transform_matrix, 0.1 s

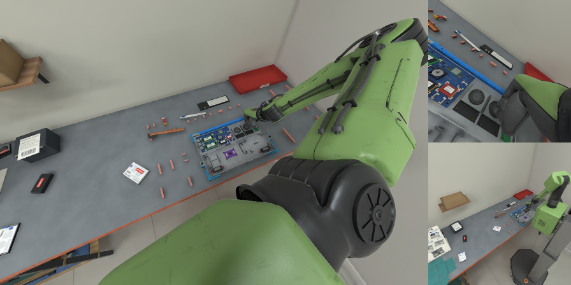R 410 -426 28, -3 0 -100, 99 -15 -3, 0, tips 21 44 81, 18 41 122, 6 44 74, -10 40 66. Base. Camera 104 -34 630, 44 -27 -86, -53 -85 0
matrix: 0.148 0.988 -0.031 0.410 0.989 -0.148 0.004 -0.426 0.000 -0.031 -1.000 0.028; gripper: 0.000; thumb: 0.021 0.044 0.081; index: 0.018 0.041 0.122; middle: 0.006 0.044 0.074; ring: -0.010 0.040 0.066
base: 0.000 0.000 0.000

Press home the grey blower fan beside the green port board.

matrix: 0.144 0.988 -0.047 0.402 0.990 -0.144 0.013 -0.424 0.006 -0.048 -0.999 0.020; index: 0.017 0.048 0.124; middle: 0.006 0.044 0.075; ring: -0.010 0.040 0.067
